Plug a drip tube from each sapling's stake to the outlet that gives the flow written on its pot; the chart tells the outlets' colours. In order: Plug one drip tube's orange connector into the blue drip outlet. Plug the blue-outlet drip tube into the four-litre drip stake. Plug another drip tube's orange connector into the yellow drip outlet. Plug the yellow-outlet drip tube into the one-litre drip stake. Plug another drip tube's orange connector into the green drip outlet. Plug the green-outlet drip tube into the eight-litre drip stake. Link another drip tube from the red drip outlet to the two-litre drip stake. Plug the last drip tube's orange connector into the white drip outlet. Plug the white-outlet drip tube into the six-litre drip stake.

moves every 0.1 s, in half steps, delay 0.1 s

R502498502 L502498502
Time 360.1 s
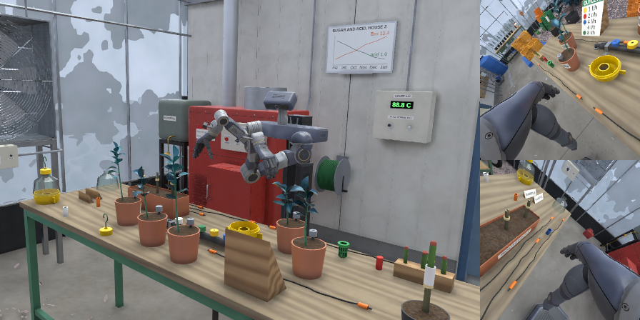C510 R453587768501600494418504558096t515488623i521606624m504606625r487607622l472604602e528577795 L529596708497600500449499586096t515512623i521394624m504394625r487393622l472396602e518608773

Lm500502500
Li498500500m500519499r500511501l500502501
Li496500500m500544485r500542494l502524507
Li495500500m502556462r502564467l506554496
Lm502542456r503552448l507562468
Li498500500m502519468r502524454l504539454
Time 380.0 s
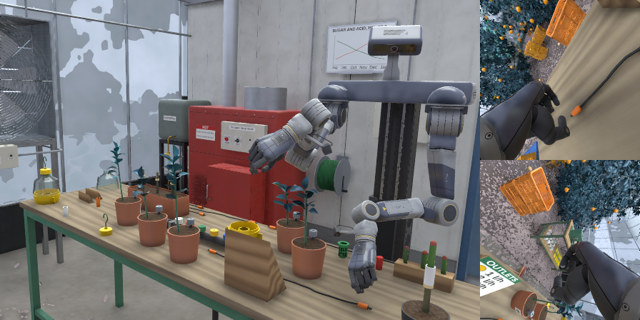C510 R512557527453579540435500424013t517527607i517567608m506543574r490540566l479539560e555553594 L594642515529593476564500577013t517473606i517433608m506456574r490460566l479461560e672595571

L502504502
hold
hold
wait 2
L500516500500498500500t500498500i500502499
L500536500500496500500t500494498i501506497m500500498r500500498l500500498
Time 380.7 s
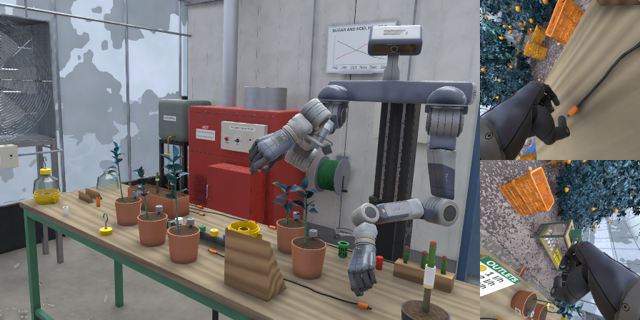C510 R512556527453579540435500424013t517527607i517567608m506543574r490540566l479539560e555553594 L594644515529593476564500577013t517473606i517433608m506456574r490460566l479461560e672595571

L502544502500496502500t500498499i500503499m500500501r500501500l500500499
L502542502t501494498i501506498m500500498r500500498l500500498
L502530502t500502502i499498502m500500501r500500501l500500501
L502516502500500500500t500502501m500500501
hold
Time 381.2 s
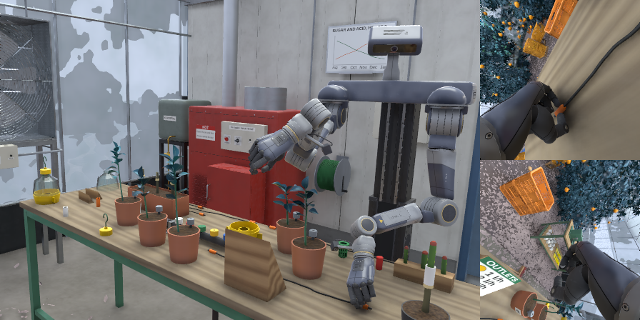C510 R512557527453579540435500424013t517527607i517567608m506543574r490540566l479539560e555553594 L594654515529593477562500578008t518469606i518436607m506457573r490460565l478461559e671595570

Li500499500
L500498500
hold
Lt500496500i500504500
Li500505500
hold
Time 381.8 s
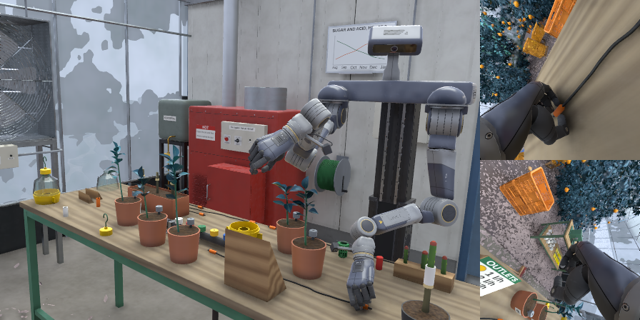C510 R512557527453579540435500424013t517527607i517567608m506543574r490540566l479539560e555553594 L594654515529593477562500578008t518469606i518437608m506457574r490460566l478461559e671595570

Lt500497500i501505500
Li501505500
Lt500501500i500501500
Lt501495497i501507496m500500498r500500499l501500499
Lt502486492i503514490m500500497r500500497l501500497
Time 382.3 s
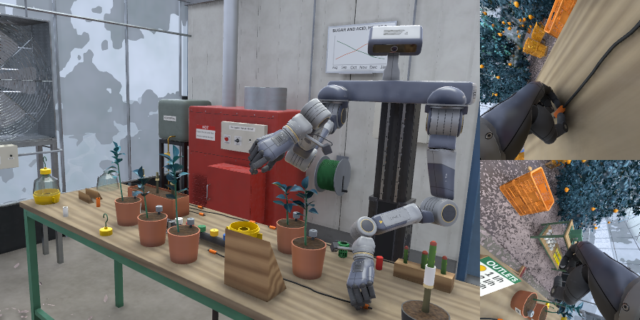C510 R512557527453579540435500424013t517527607i517567608m506543574r490540566l479539560e555553594 L594654515529593477562500578004t517467606i518441608m506457574r490460566l478461559e671595570

Lt503479487i505519486m500500497
Li504519487m500500497r500500497
Lt503478486i505521486m500500497r500500497l501500498
Lt502478486m500500497l501499498
Lt501482489i503518489m500500497r500500497l500499498
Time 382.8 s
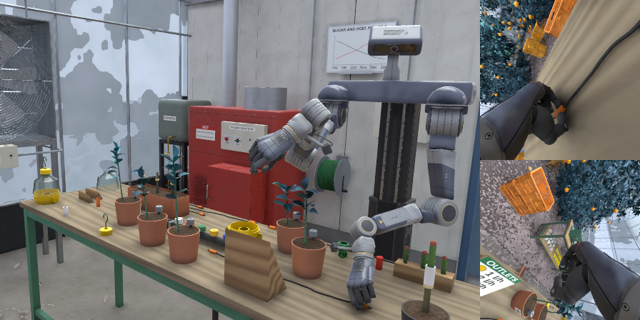C510 R512556527453579540435500424013t517527607i517567608m506543574r490540566l479539560e555553594 L594654515529593477562500578002t519466606i518442608m506457569r490460562l479461556e671595570

Lt501486492i503514492m500500497r500500497l500500498
L502498502i503513492m500500497l500500498
L502494502t501484490i503515490m500500497r500499497l500499498
L502486502m500500497l500499498
L502478502m500499498
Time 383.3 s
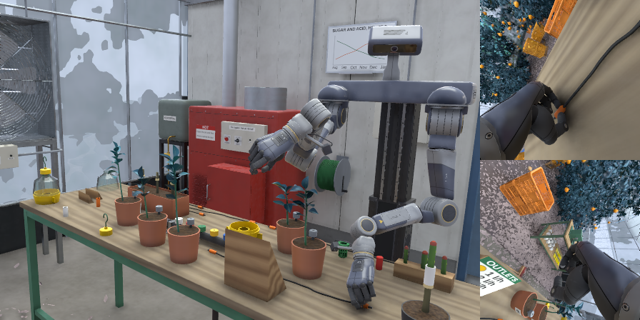C510 R512557527453579540435500424013t517527607i517567608m506543574r490540566l479539560e555553594 L594653515529593477562500578002t519466607i518442608m506457565r490460558l479459553e671595570

L502468502r499499499l500499499
L502456500
L502442500
L500428502m500499499r500498499
L500412502
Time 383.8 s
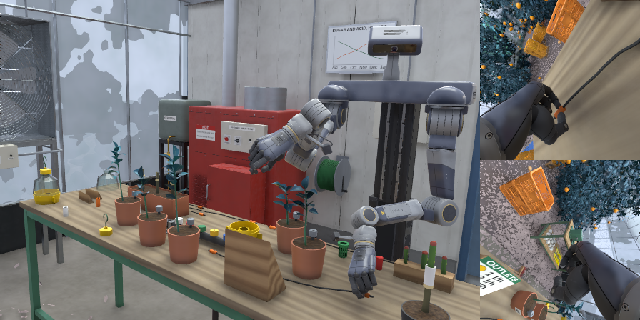C510 R512556527453579540435500424013t517527607i517567608m506543574r490540566l479539560e555553594 L594641515529593477562500578003t519466607i518442608m506456563r490458556l478458551e672595571

L502402500
L521414486t501483489i504516489e498496481
L545436468t501481488i504518488
L565462452t501480487i504519487
L577486442
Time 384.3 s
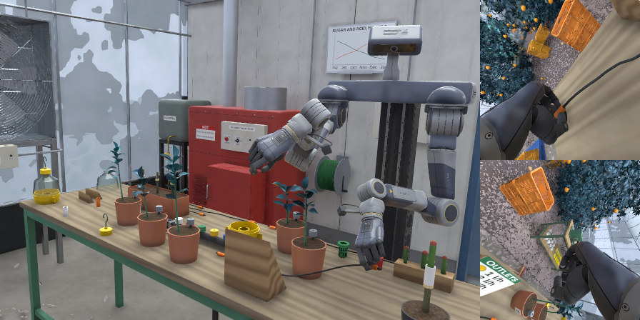C510 R512557527453579540435500424013t517527607i517567608m506543574r490540566l479539560e555553594 L601620510529593477563500578003t519466607i518442608m506455562r490457556l478458551e673595571

L582496437t502478485i505521485
L584498437
L584498439
L582500439
L582498437
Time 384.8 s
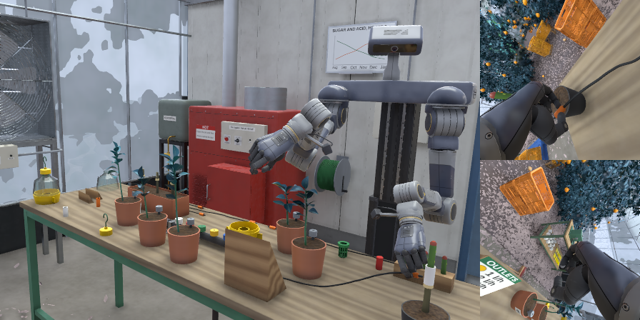C510 R512557527453579540435500424013t517527607i517567608m506543574r490540566l479539560e555553594 L623619492529593477562500578003t518466607i518442608m506455562r490457556l478458551e676596578

L582498437
L582498439
L582500439
L582498439
L581498441
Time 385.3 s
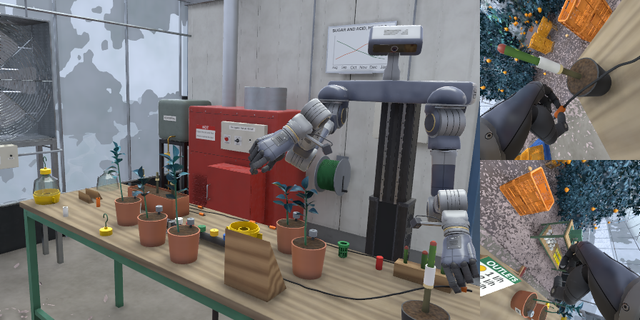C510 R513557527453579540435500424013t517527607i517567608m506543574r490540566l479539560e555553594 L645619474529593477562500578003t519466607i518442608m506455562r490457556l478458551e676595572

L576498446e519492457
L567498452
L553498462i504520486
L539496471t501483489i504517489l500500499
L524496484t500487492i503513492m500500499r500499499
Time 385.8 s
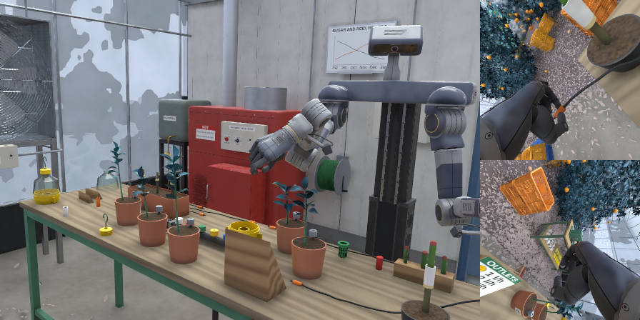C510 R513556527453579540435500424013t517527607i517567608m506543574r490540566l479539560e555553594 L663619460529593477562500578003t519466607i519442608m506455562r490457556l478458551e680593563

Lt499490494i502510494
hold
L499498504m500500501
hold
hold
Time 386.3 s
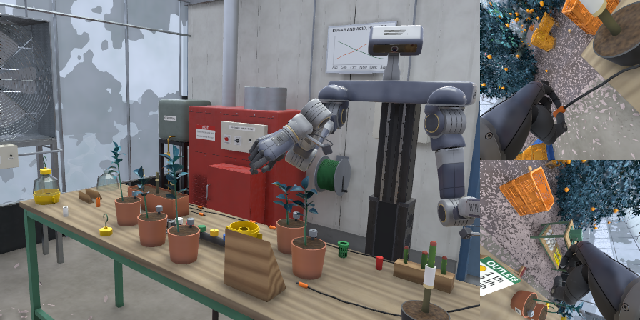C510 R513556527453579540435500424013t517527607i517567608m506543574r490540566l479539560e555553594 L665619459529593477562500578002t516465606i520442608m506455562r490456555l478458550e681593562

B500504501
B499514503
B498523505
B498523505
B499514503
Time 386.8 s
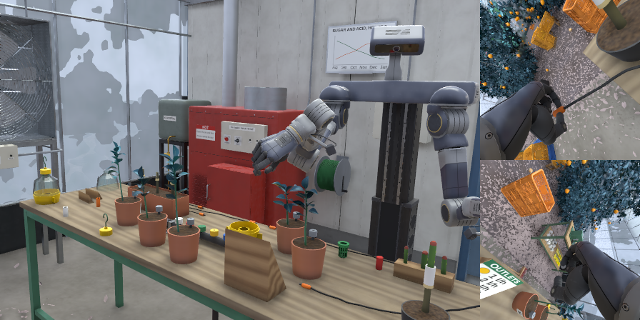C510 R518557522453579539436500423013t517527607i517567608m506543574r490540566l479539560e562553589 L672618455530593477562500579002t516465605i520442608m506455563r490456555l478458550e688593558

Lt503491496i501511494r500501501
hold
hold
hold
hold
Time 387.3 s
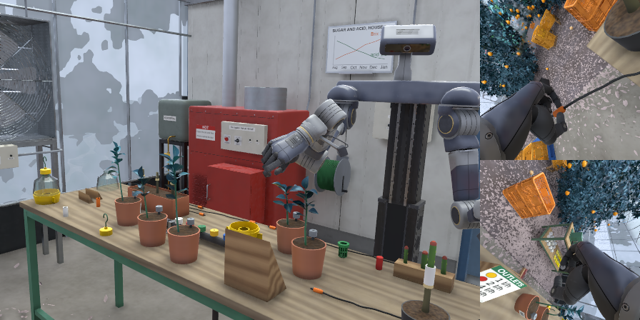C510 R519557521453579539436500423013t517527607i517567608m506543574r490540566l479539560e563554588 L673618454530593477562500579002t517465606i520442609m506455563r490457556l478458550e688593558

hold
hold
hold
hold
hold
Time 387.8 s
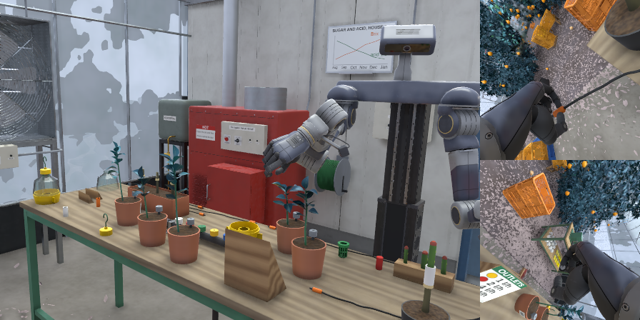C510 R522556520452578540436500423013t517527607i517567608m506543574r490540566l479539560e563553588 L675619453529593477561500579002t517465606i520442609m506455563r490457556l478458550e689593557

R501502504
R515516505
R527534506
R535550509
R542564515
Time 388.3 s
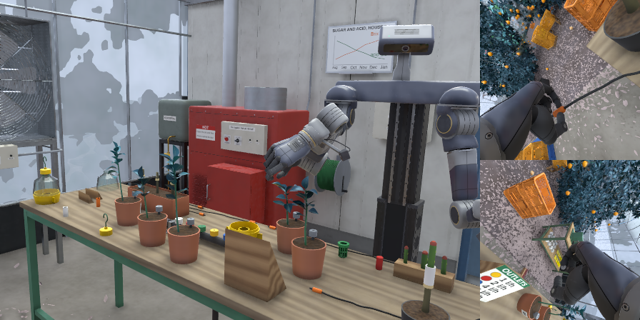C510 R525562520452579539436500423013t517527607i517567608m506543574r490540566l479539560e565559590 L675619454530593477561500579002t517465606i520443609m506455563r490457556l478458550e689593557

R545580519
R549590522
R548594526
R545594530500498500500
R543594531
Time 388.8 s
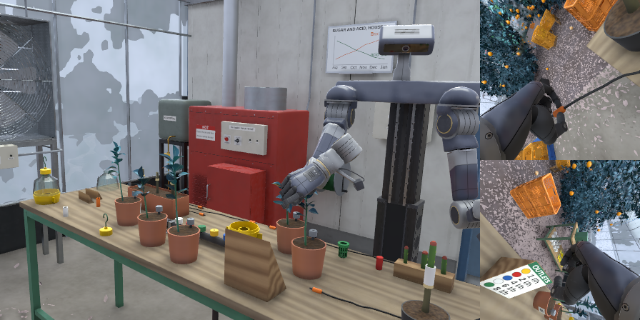C510 R538586525452579539436500423013t517527607i517567608m506543574r490540566l479539560e572574600 L675619454530593477561500579002t517465606i520443609m506455563r490457556l478458550e689593557

R540596533
R540596537 Lt503491495i501510493
R539596539
R537596538
R535594538
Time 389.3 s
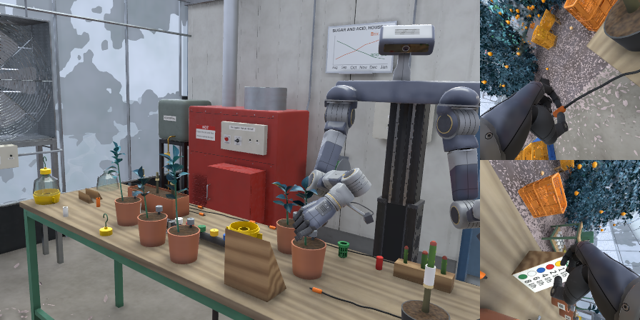C510 R549612534452579539437500422013t517527607i517567608m506543574r490540566l479539560e580586613 L675619454530593477561500579002t519466606i520443608m506455563r490457556l478458550e689593557

R534590535
R532586533500498498500
R525576528
R518564522
R511548515
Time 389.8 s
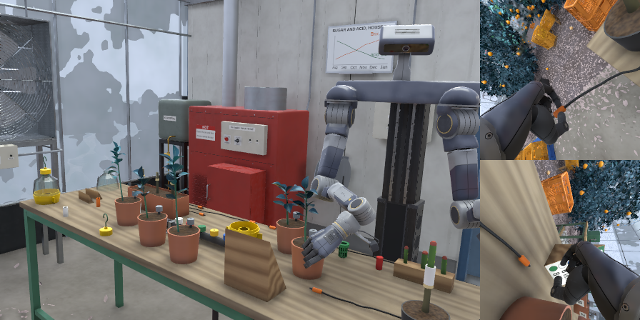C510 R558636542452579539438500422013t517527607i517567608m506543574r490540566l479539560e585591621 L675619454530593477561500579002t519466606i520443608m506455563r490457556l478458550e689593557

R506534509
R503516505
hold
hold
hold
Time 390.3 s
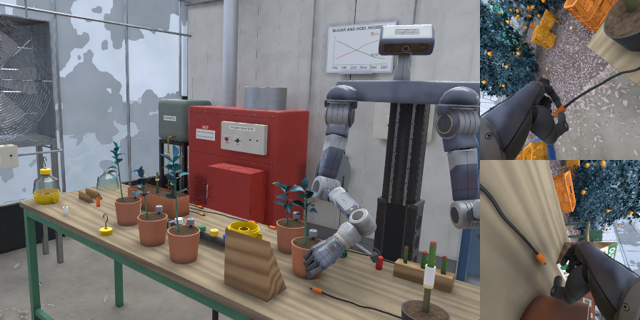C510 R559642543452579539438500422013t517527607i517567608m506543574r490540566l479539560e586591622 L675619454530593477561500579002t519466606i520443608m506455563r490457556l478458550e689593557

R508506491496498497500t500501500
R514514482495494495500t501504499i501496499m500500499r500500499l500500499
R517524479493492493500t500501500i500499500m500501500r500500499l501500500e492496490
R514532480492492490500t501505498i501495498m500500499l500500499e493496493
R506536489493496493500t500499500i500501500m500500501r500500501l501500500
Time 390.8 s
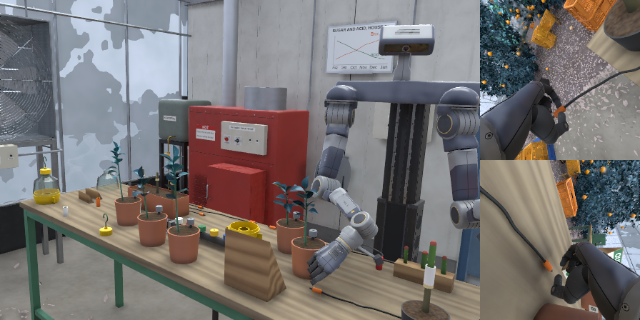C510 R562648538455583532442500419010t517530606i518564607m506544574r490540566l479539559e585590620 L675619454530593477561500579002t520466606i520443608m506455563r490457556l478458550e689593557

R502534498t500499500
R502524502
R502512502
R500504502
R500500502
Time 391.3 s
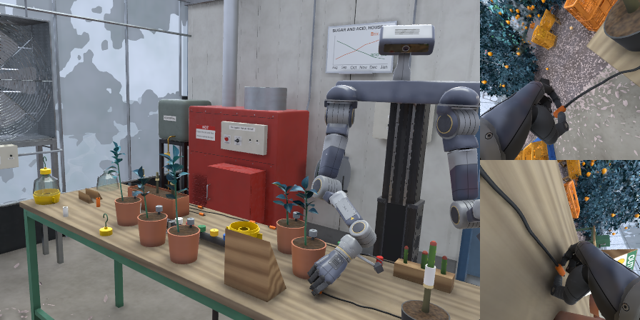C510 R563654538455584531442500418011t517529606i518565607m506543575r490540566l479539559e586590619 L675619454530593477561500579002t520466606i520443608m506455563r490457556l478458550e689593557

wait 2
Rt500504501i500496501
hold
Rt500504500i500495500
Rt500503500i501495500
Ri501495500
